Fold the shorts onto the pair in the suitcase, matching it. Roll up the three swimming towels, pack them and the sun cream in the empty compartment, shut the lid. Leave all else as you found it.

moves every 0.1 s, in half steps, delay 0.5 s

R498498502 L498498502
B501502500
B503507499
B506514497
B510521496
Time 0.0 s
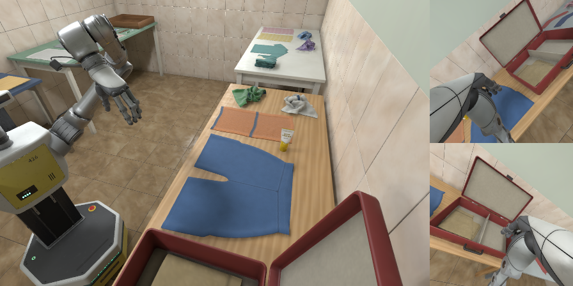C539 R375579289500600500586500448104t509490633i525612635m507613635r489613631e299594302 L423596405500600500415500552104t509510633i525388635m506387635r489387631e394591491

B513528496
B516534495
L500500504 B519540493
B521546492
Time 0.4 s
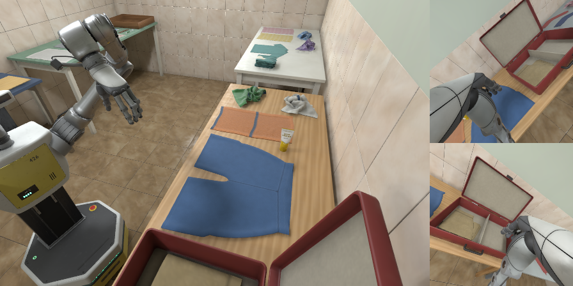C539 R376579290500600500585500448104t509490633i525612635m507613635r489613631e300594303 L424596405500600500415500552104t509510633i525388635m506387635r489387631e395591492

B523550492
B525554492
B527557491
B529560490
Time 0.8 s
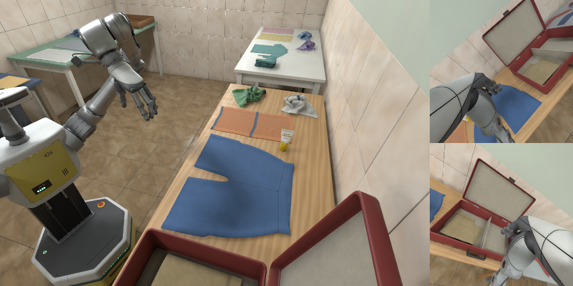C539 R385579296500600500585500447104t509490633i525612635m507613635r489613631e309594310 L434596411500600500415500553104t509510633i525388635m506387635r489387631e407591498

B530562490
B530563490
B530564489
R496498502 B529563489
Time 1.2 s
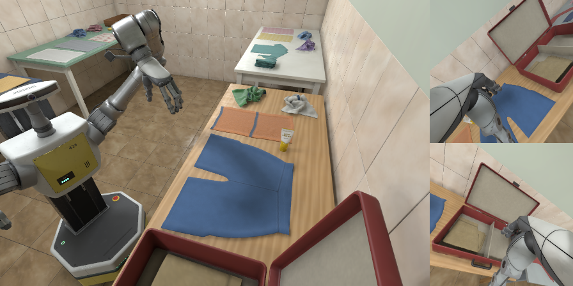C539 R404579308500600500583500445104t509490633i525612635m507613635r489613631e326594322 L456596421500600500417500555104t509510633i525388635m506387635r489387631e428591508

B529562490
B528560491
B527557491
B525553491
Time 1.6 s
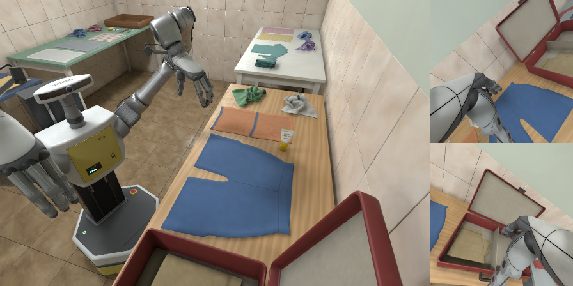C539 R423579319500600500582500442104t509490633i525612635m507613635r489613631e348594337 L479596431500600500418500558104t509510633i525388635m506387635r489387631e456591519

B523549492
B521545493
B518539494
B515533494
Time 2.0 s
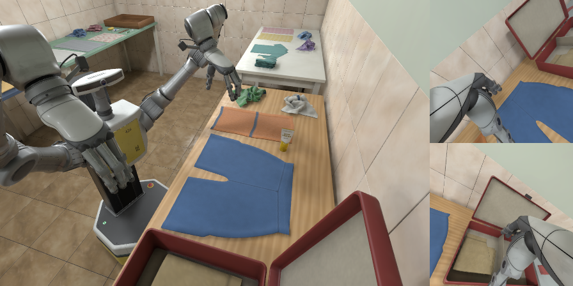C539 R447579333500600500580500439104t509490633i525612635m507613635r489613631e370594352 L507596443500600500420500561104t509510633i525388635m506387635r489387631e484591531

B513527495
B510520497
B506513498
B503507499
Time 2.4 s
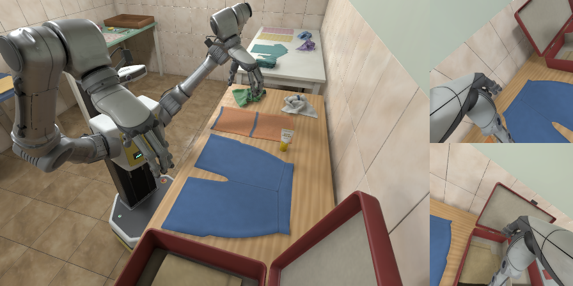C539 R465579342500600500578500438104t509490633i525612635m507613635r489613631e389594363 L527596450500600500422500562104t509510633i525388635m506387635r489387631e507591539

hold
hold
hold
hold
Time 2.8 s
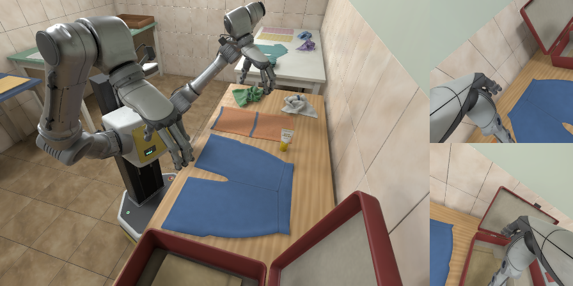C539 R474579346500600500577500437104t509490633i525612635m507613635r489613631e399594369 L537596454500600500423500563104t509510633i525388635m506387635r489387631e520591543

hold
hold
hold
hold
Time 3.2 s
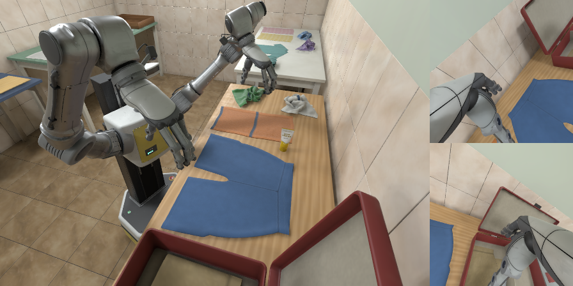C539 R474579347500600500577500437104t509490633i525612635m507613635r489613631e401594370 L538596454500600500423500564104t509510633i525388635m506387635r489387631e522591544

R498494502 L498494502
R498486502e504488500 L498486502e502488496
R498474502e504476498 L498474502e502474498
R496462502e504464500 L498462500e502464496
R496452502e507456505 L496452502e501460492
R498446502e511452509 L496446502e499456492
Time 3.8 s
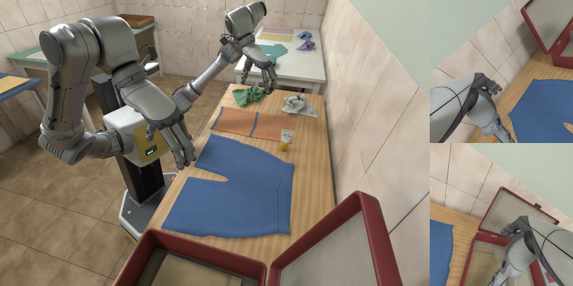C539 R474579347500600500577500437104t509490633i525612635m507613635r489613631e401594370 L538596454500600500423500564104t509510633i525388635m506387635r489387631e522591544

R498452502e509456505 L498452502e499458494
R498460502e504460502 L500460500e502460496
R498460500e504462500 L500460500e502462496
R498458500e504460500 L498458500e502460496
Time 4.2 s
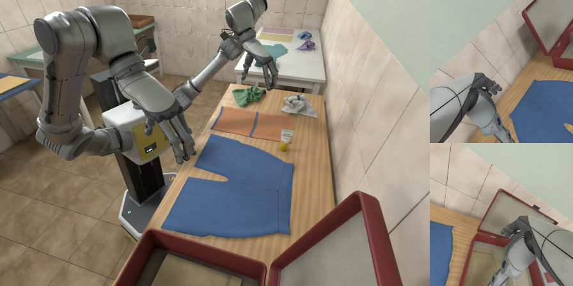C539 R474575347500600500577500437104t509490633i525612635m507613635r489613631e401589370 L538592454500600500423500564104t509510633i525388635m506387635r489387631e521586544

R498458502e504460500 L496456502e502460496
R498460502e504462498 L496460502e502462498
R498462502e504464498 L498462502e502462498
R498460502e504462500 L498460502e502462498
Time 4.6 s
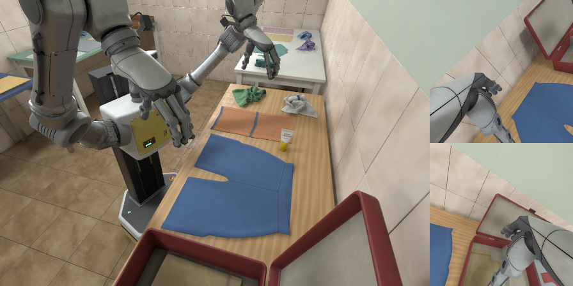C539 R474563347500600500577500437104t509490633i525612635m507613635r489613631e401579372 L538580454500600500423500563104t509510633i525388635m506387635r489387631e521577543

R498458502e504460502 L498456502e502460496
R496458502e504460502 L498456502e502460496
R496460502e504462500 L498460502e502462496
R498462502e504464498 L496462500e504464496
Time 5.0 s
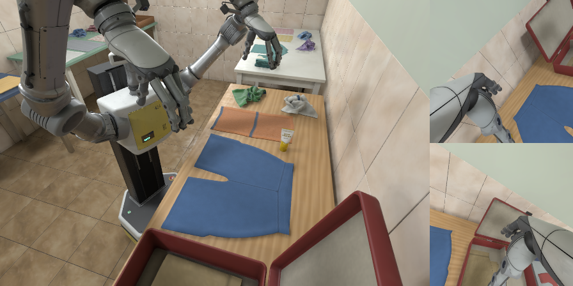C539 R474554347500600500577500437104t509490633i525612635m507613635r489613631e401570371 L538571454500600500423500564104t509510633i525388635m506387635r489387631e521567543

R498462500e504464498 L498464500e504462498
R498468500e501468492 L498468502e504464502
R498478502e499478492 L498478502e504474502
hold
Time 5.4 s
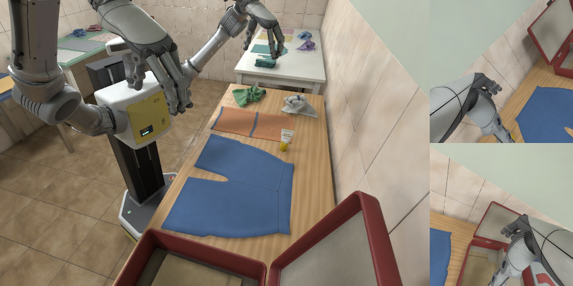C539 R474546347500600500577500437104t509490633i525612635m507613635r489613631e401561372 L538562454500600500423500564104t509510633i525388635m506387635r489387631e521559543

L498498502
hold
hold
hold
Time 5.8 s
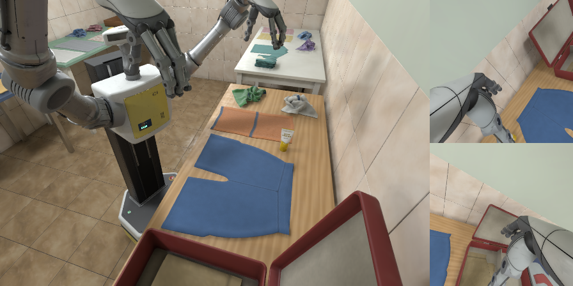C539 R474538346500600500577500436104t509490633i525612635m507613635r489613631e401553370 L538555454500600500423500564104t509510633i525388635m506387635r489387631e521550543

hold
L496498500498500500500
L493500495496498504500
L491504487491498509500
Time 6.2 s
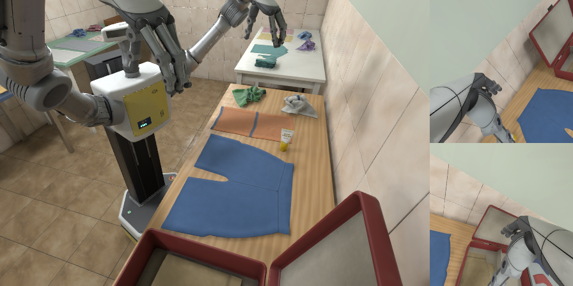C539 R474537346500600500577500437104t509490633i525612635m507613635r489613631e400552370 L538554454500600500423500564104t509510633i525388635m506387635r489387631e522549544

L487508477487496511500
L483510472482494518500
R496498502 L476512466479492524500
L472512463475490529500
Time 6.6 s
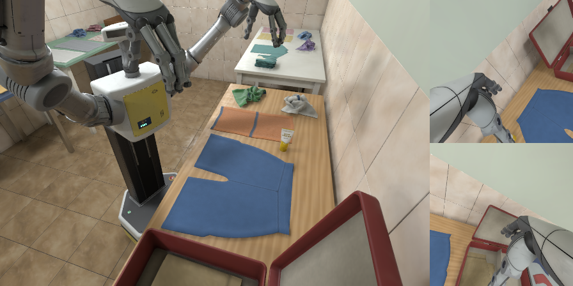C539 R474537347500600500577500437104t509490633i525612635m507613635r489613631e400552370 L538554454499600499423500563104t509510633i525388635m506387635r489387631e522549544

L467510459472488535500
L463506456469486544500
L461504454467484552500
L459500454467480562500
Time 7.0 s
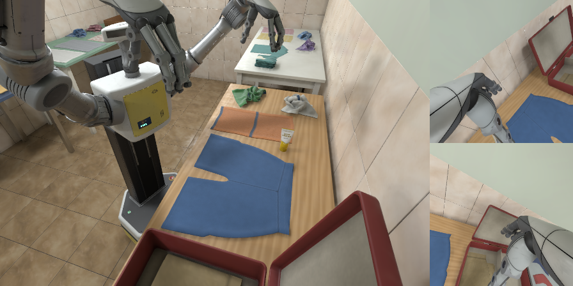C539 R474537346500600500577500437104t509490633i525612635m507613635r489613631e401552370 L534556447488599488420498560104t509510633i525388635m506387635r489387631e523551543

L457492458467478570500
L460484462470476578500e532546497
L464476468473474587500e532550497
L473472473476472595500e530550501
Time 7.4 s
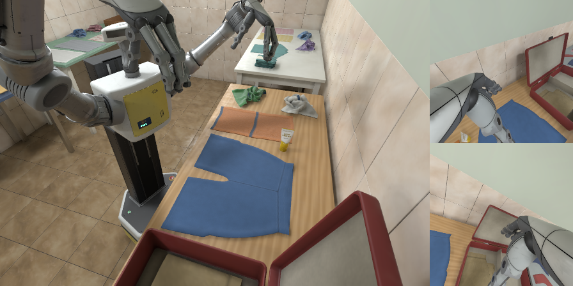C539 R474537347500600500577500437104t509490633i525612635m507613635r489613631e400552370 L526558436463586465417486554104t509510633i525388635m506387635r489387631e527555543

L484466480481472603500e529552505
L496464486486474612500e527554507
L509464493491474620500e525556509
L524466497496476625500e525560509
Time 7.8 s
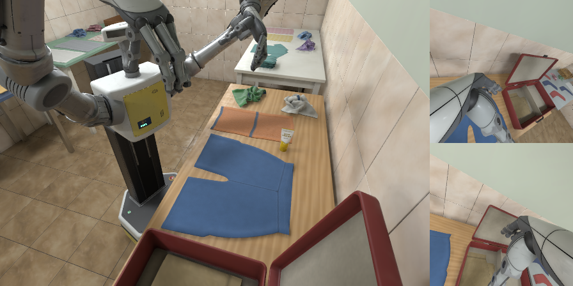C539 R474537347500600500577500437104t509490633i525612635m507613635r489613631e400552370 L516554426434546440425453546104t509510633i525388635m506387635r489387631e533563543

L533456492491482622500e524558499
L544442483478484615500e523554487
L562442479474482611500
L581458485474482613500
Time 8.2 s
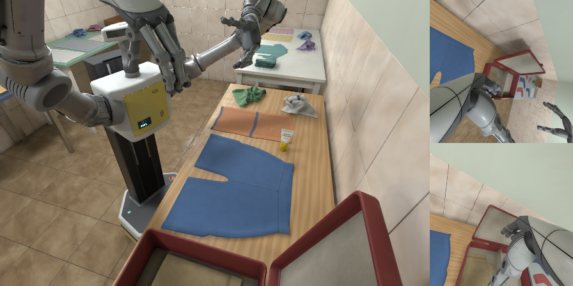C539 R474537347500600500577500437104t509490633i525612635m507613635r489613631e400552370 L514544421438483423471414542104t509510633i525388635m506387635r489387631e539574544

L598480493477482617500
L611508500479482617500
L617536505482480615500
L615564508484480614500
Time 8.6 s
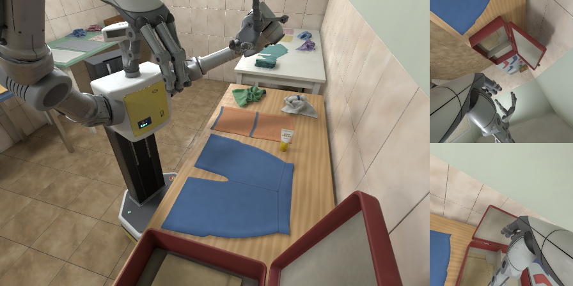C539 R474537347500600500577500437104t509490633i525612635m507613635r489613631e400552370 L525532418487439422542426552104t509510633i525388635m506387635r489387631e543585545

L608586512484478612500
L598608515487476606500e512564481
L585624521489472602500e508558485
L569634527492470595500e507556489
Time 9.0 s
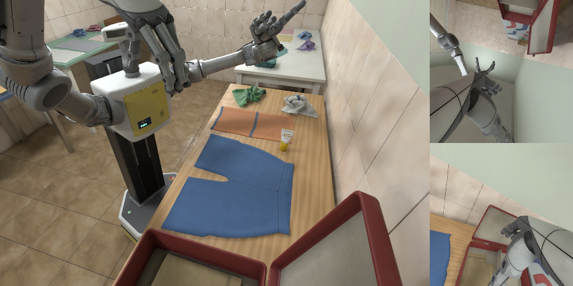C539 R474537347500600500577500437104t509490633i525612635m507613635r489613631e400552370 L551530417553445435573490567104t509510633i525388635m506387635r489387631e547595542

L552638531494470589500
L534636535497468583500
L522636538500466576500
L515652547500466578500
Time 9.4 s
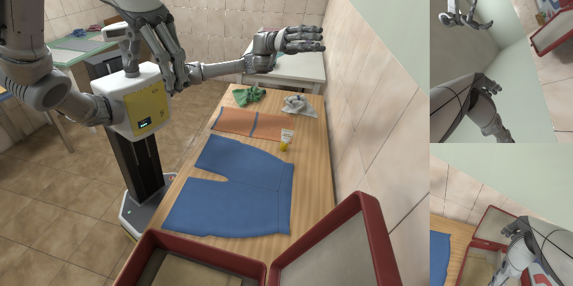C539 R474537347500600500577500437104t509490633i525612635m507613635r489613631e400551370 L576553420586501450544549575104t509510633i525388635m506387635r489387631e549607540

L508672555503464584500
L499672561507460582500
L487652562510462571500
L478626559510464559500e494532519
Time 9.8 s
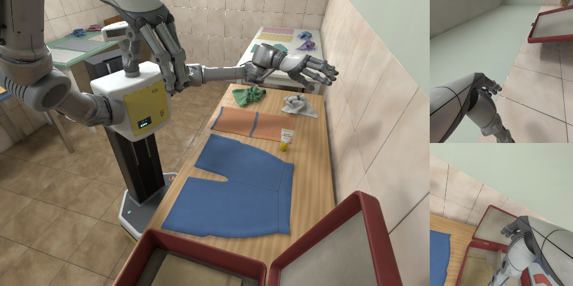C539 R474537347500600500577500437104t509490633i525612635m507613635r489613631e400551370 L586586427577555467487564576104t509510633i525388635m506387635r489387631e550617539

L474602553511468547500e496522515
L475580547512474537500
L478558539509478529500
L483540528508484521500
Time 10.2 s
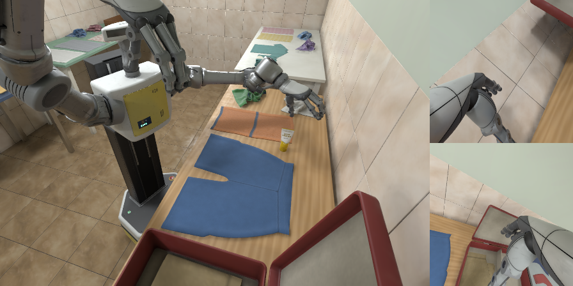C539 R474537347500600500577500437104t509490633i525612635m507613635r489613631e400551370 L586624440538591485435538566104t509510633i525388635m506387635r489387631e549628542

L488522515505492511500
L495508507
hold
hold
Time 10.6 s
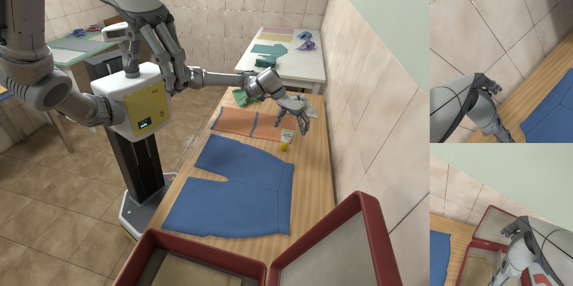C539 R474537347500600500577500437104t509490633i525612635m507613635r489613631e400552370 L579646451507600497414508550104t509510633i525388635m506387635r489387631e548634547

hold
hold
L496496500
hold
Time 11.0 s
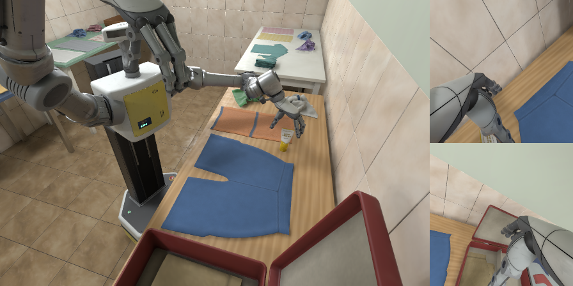C539 R474537347500600500577500437104t509490633i525612635m507613635r489613631e400552370 L577650454500600499411500545104t509510633i525388635m506387635r489387631e547636548

L496496500
hold
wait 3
R500500502502502498500
R502502502504504496500
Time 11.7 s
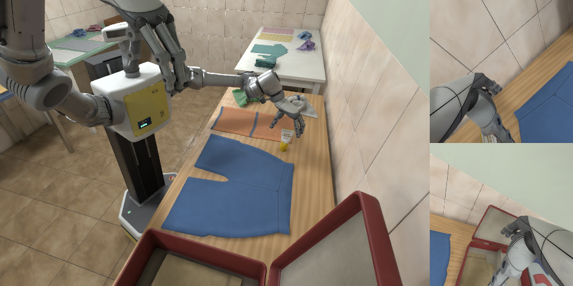C539 R474537347500600500577500437104t509490633i525612635m507613635r489613631e400552370 L577650454500600500411500545104t509510633i525388635m506387635r489387631e547636548

R506504499505504491500
R508504499507506489500
R510506499511508487500
R512506501514510484500
R514506500516512482500
R518506500518514480500
R518506500522514478500
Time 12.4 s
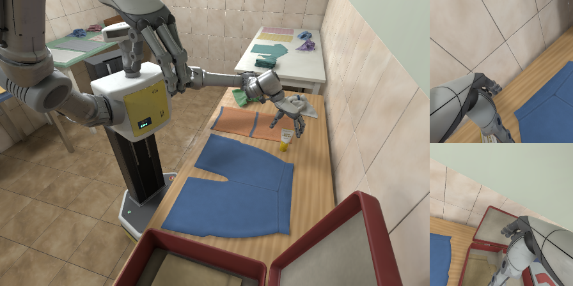C539 R475537347502600502576500435104t509490633i525612635m507613635r489613631e400553369 L577650454500600500411500545104t509510633i525388635m506387635r489387631e547636548

R518506500525516475500
R518504502531518472500
R516502502535518470500
R514498502537520470500
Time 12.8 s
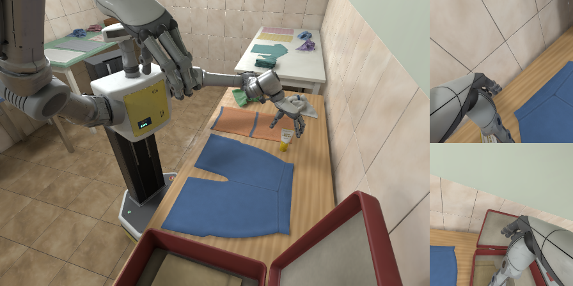C539 R479539347515598512570498429104t509490633i525612635m507613635r489613631e399556366 L577650454500600500411500545104t509510633i525388635m506387635r489387631e547636548

R510496503541522469500
R509494505547522469500
R504490502553522468500
R500486502557520468500
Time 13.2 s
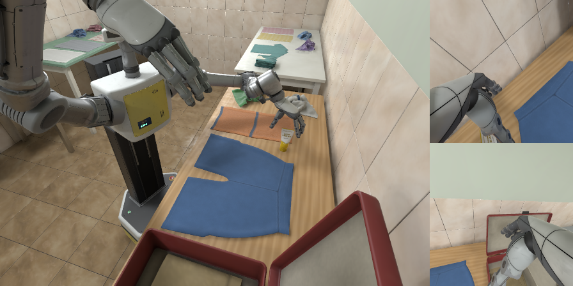C539 R485540347535590527561500420104t509490633i525612635m507613635r489613631e398562361 L577650454500600500411500545104t509510633i525388635m506387635r489387631e547636548

R494484501561520469500
R486482502565520471500
R480480500569520470500 L498498502
R474478499573518472500
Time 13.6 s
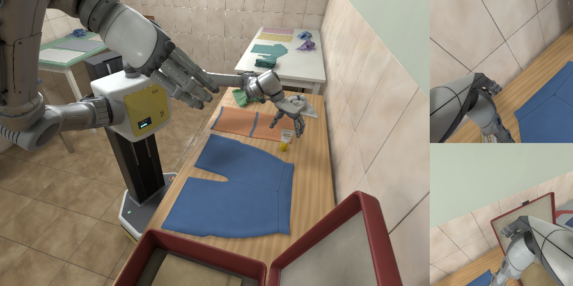C539 R489538349560567544548514414104t509490633i525612635m507613635r489613631e394570356 L577650454500600500411500545104t509510633i525388635m506387635r489387631e547636548

R468478499578514473500
R462480500582512475500
R458480499586510477500
R454480503588504478500
